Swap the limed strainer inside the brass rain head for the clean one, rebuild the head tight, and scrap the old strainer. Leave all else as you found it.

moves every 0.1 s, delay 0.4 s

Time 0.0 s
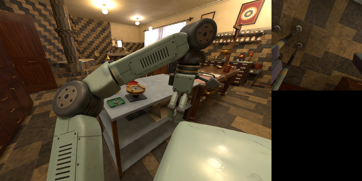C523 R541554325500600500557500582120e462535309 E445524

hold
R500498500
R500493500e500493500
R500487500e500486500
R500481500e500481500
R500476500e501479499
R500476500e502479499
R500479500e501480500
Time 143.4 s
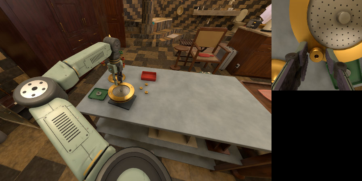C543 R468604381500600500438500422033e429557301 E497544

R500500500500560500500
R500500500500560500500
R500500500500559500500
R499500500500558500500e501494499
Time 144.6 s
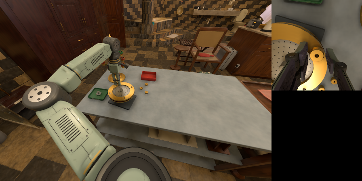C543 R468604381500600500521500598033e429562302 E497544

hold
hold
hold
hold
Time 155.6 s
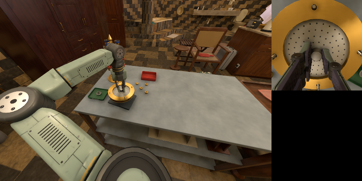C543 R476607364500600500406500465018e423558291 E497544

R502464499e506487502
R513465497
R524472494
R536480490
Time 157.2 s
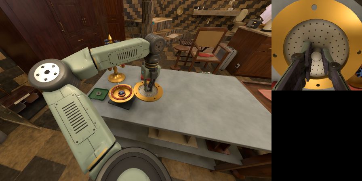C543 R521596352500600500406500465018e442547310 E497544

R505539498
R502529499
R500517500
R500506500
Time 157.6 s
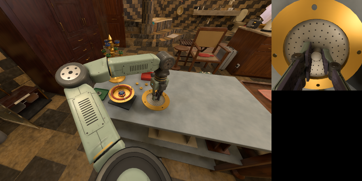C543 R533614349500600500406500466018e448554319 E497544

R499503499500500500524
R499501500
hold
hold
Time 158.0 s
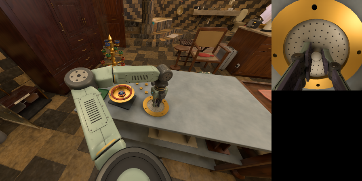C543 R535628349500600500406500466018e449560321 E497544

hold
hold
hold
hold
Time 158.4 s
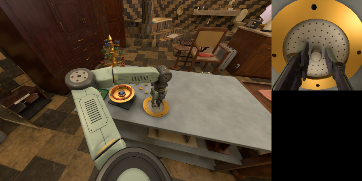C543 R535629349500600500406500466033e449561321 E497544

R500488500
R499476500500500500524
R491466502e493489491
R481461505
R471462508
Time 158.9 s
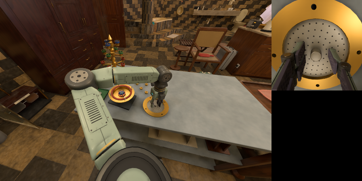C543 R535628349500600500406500466042e449560321 E497544

R464465509
R460470510
R457474511
R455477512
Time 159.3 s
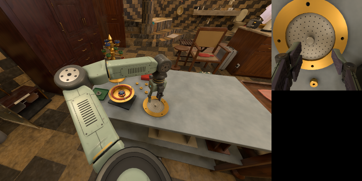C543 R529613350501600500406501466059e446555317 E497544

R455482512
R452486513e483505481
R451491513
R451498513
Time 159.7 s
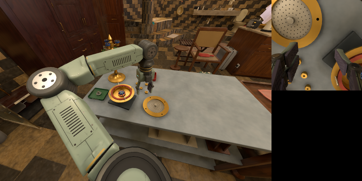C543 R511600355501600500406501466066e437552307 E497544

R454505511
R465511509
R477514506
R490509503
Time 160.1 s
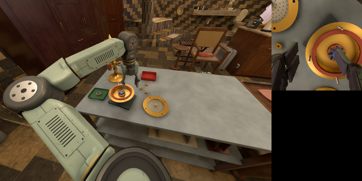C543 R490594360501600500406501466066e429553298 E497544

hold
R500500500
hold
R500502500
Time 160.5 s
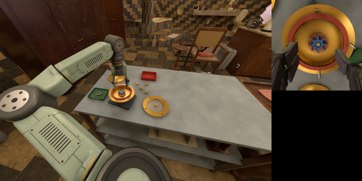C543 R476599364501600500406501466066e424557293 E497544

R500511500
R500521501
R500527501
R500528500
R500524500
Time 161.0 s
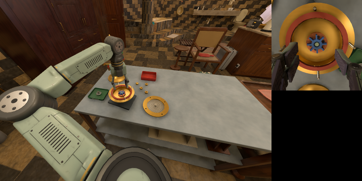C543 R476600364500600500406500466066e424557292 E497544

R500516500
R500508500
hold
hold
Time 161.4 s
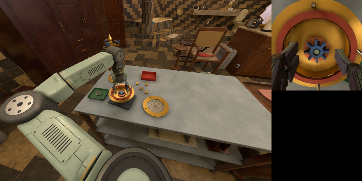C543 R476611364500600500406500466066e422562292 E497544

R500500500500500501460
R500500500500500501460
R501500500500500500460
R500499500500500500460
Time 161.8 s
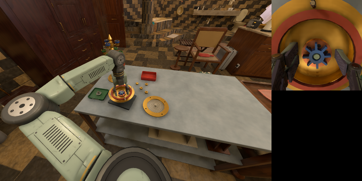C543 R476615364500600500406500466066e422565292 E497544

R500499500500500500460
R500500500500500500490
R500500500500500500490
R500500500500500500490
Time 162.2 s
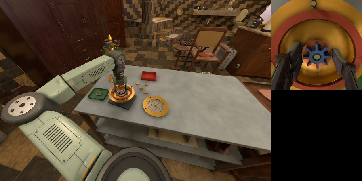C543 R476615364500600500406500466053e422564293 E497544

hold
hold
hold
hold
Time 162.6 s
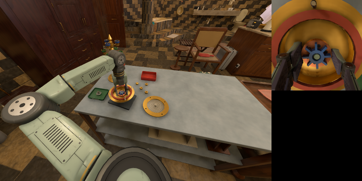C543 R476615364500600500406499466052e422564293 E497544

R500490500
R500479500
R500466500
R502459500
R512462504
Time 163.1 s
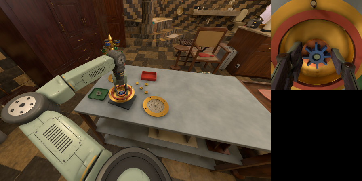C543 R476614364500600500406499466052e422564292 E497544

R524472509e516487519
R536484513
R543494516
R546502517
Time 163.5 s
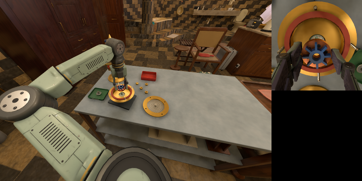C543 R477599364500600500406500466052e424558293 E497544

R547508517
R545513517
R545515517
R543518515
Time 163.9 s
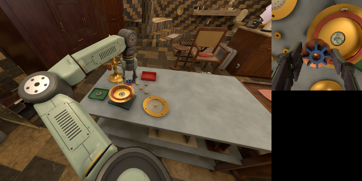C543 R493594370499600499406499466052e433553303 E497544

R542522515
R540525515
R540527515
R537530513
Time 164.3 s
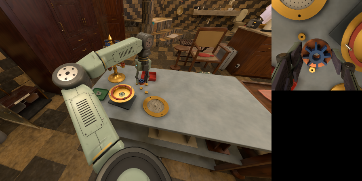C543 R513600378499600499406499466052e446553316 E497544

R533533512
R529536511
R522536508
R512528505501500499500e507518506
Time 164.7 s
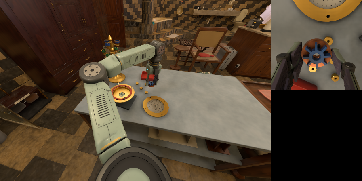C543 R531611384499600499406499466052e460558327 E497544

R504519501
R499509500
R499503500500500500514
hold
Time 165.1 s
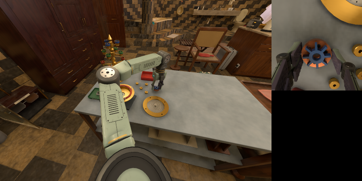C543 R542626388499600499406499466052e471565333 E497544

hold
hold
hold
hold
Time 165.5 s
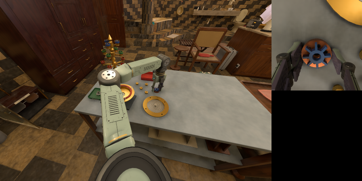C543 R543630389500600500406500466052e471569334 E497544

hold
hold
hold
hold
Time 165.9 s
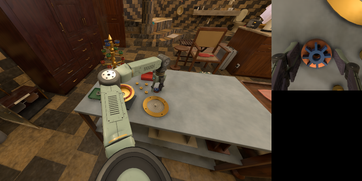C543 R543630389500600500406500466066e471569334 E497544

R500487500
R498473499500500500464
R488462495
R476460491
R465462487
R458467485
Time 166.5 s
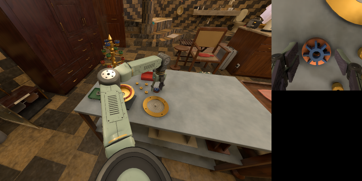C543 R543626389500600500406500466066e471568334 E497544

R454472484
R453476483
R451480482
R449483481e464497470
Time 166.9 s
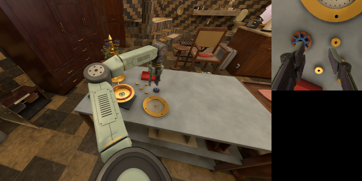C543 R531610384500600500406500466039e463559329 E497544

R448488481
R447493481
R446497480
R450501481
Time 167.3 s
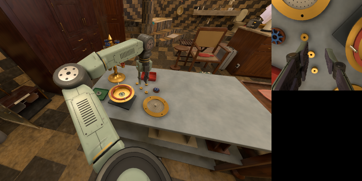C543 R510599376500600500406500466030e447553317 E497544

R458507485
R471509490
R484507494
hold
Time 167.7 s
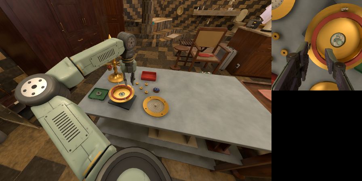C543 R486596368500600500406500466030e431554302 E497544

hold
hold
hold
R500510501
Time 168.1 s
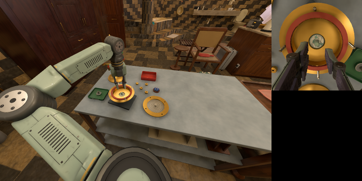C543 R476599364500600500406500466030e424557292 E497544

R500520501
R500527501
R500528500
R500522500
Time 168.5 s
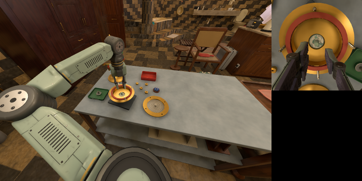C543 R476600364500600500406500466030e424557292 E497544

R501515500e497511500
R500508500
hold
hold
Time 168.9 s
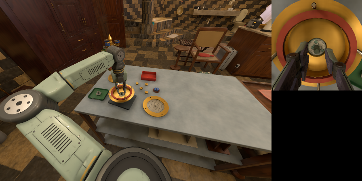C543 R476611364500600500406500466030e423561292 E497544

R500499500500500500470
hold
hold
hold
hold
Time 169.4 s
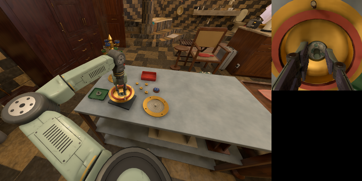C543 R476614364500600500406500466030e422564292 E497544

hold
hold
hold
hold
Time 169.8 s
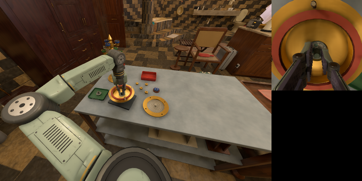C543 R476614364500600500406500466011e422564292 E497544

hold
hold
hold
R500491500
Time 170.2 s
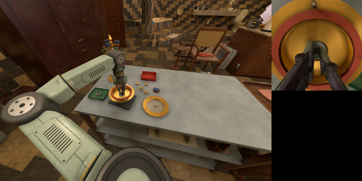C543 R476614364500600500406500466009e422564292 E497544

R500479500
R500465500
R501456501
R504459505501500500500
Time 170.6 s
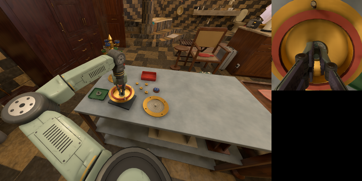C543 R476614364500600500406500466009e422564292 E497544

R510469511
R520482524502500500500
R530492536504500500500
R535500542505500499500
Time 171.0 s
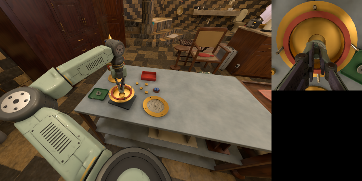C543 R476600364500600500406500466009e424557293 E497544

R534505542505500499500
R534508542506500499500
R535510543506500499500
R535512542506500499500
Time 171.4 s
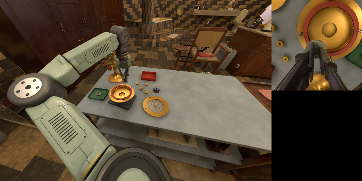C543 R484591374500600503406501466009e432552302 E497544

R534514541506500499500
R534516542506500499500
R534517542505500499500
R533517540505500500500
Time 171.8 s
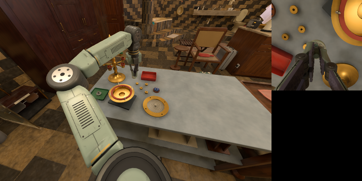C543 R499593393502600509406505466009e446553316 E497544

R533519540506500500500
R533521541506500499500
R531522538505500499500
R525521531505500500500
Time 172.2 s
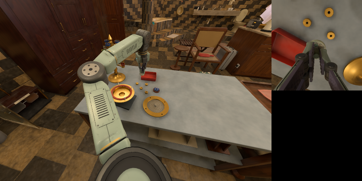C543 R514599411503599516406509466009e462557328 E497544

R518517522504500500500
R509510512
R502504504
hold
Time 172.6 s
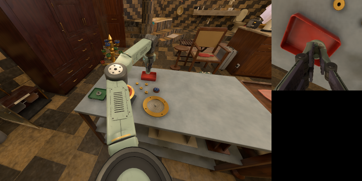C543 R528608428504597522406512467009e482563336 E497544

hold
R496505496
R492511492500501500500
R492517493
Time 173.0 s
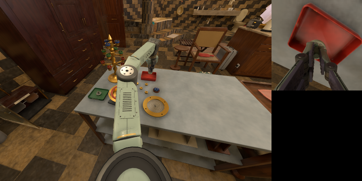C543 R533612433504597525406513467009e491566338 E497544

R496520496
R499519498
R500514499500501500500
R500507500
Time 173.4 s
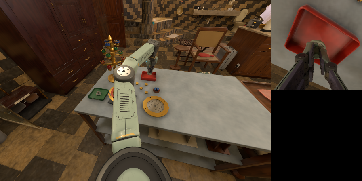C543 R531615432504597526406513468009e486566337 E497544

R500503500500500500521
hold
hold
hold
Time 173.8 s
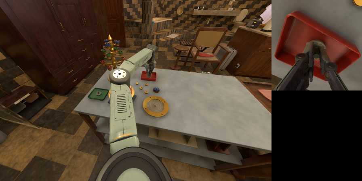C543 R530623431505597525406513469009e482570337 E497544

hold
hold
hold
hold
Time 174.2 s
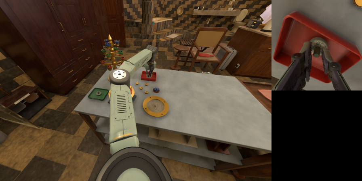C543 R530623431505597525406513469023e482570337 E497544

R500487500
R498475498
R489469487499500500500
R478470477498500501500
R468472470497500501500
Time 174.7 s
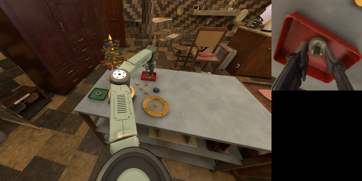C543 R530623431504597525406513469030e482570337 E497544

R463475466497500500500e455488482
R459479466496500500500
R457483467495501501500
R455485468495501501500
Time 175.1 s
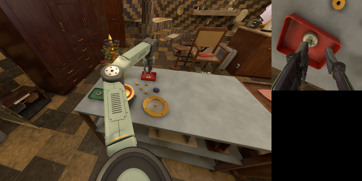C543 R524610424504597524406512468030e476564335 E497544

R454487468496500501500
R453490470496500501500
R451491471495500501500
R449494473495500500500
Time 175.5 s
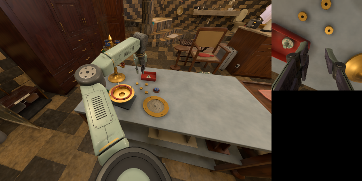C543 R506601409503598519406509469030e457559325 E497544

R449496475495500500500
R449499477495500501500
R448502478496500501500
R448505480496500501500
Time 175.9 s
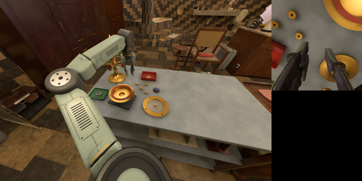C543 R486596396502599514405507468030e441556313 E497544

R448507483496501501500
R446511485496501501500
R448516487496500501500
R450524489496499501500
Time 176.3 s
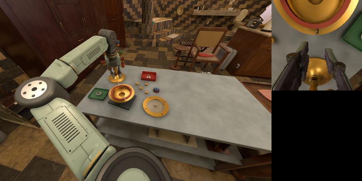C543 R463596386502600509405504468030e430556301 E497544

R457530493497500501500
R471530496
R484528498499500501500e495517497
R495516500
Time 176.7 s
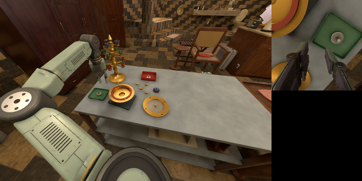C543 R440602380501600503405502468030e423559292 E497544

R499506500
hold
R500499500
R500501500
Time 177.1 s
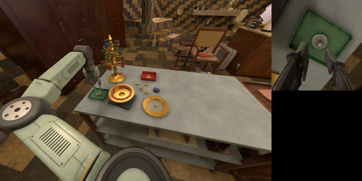C543 R429614378500600500405500468030e420565289 E497544

R498511498
R496521495
R496523496
R499519499
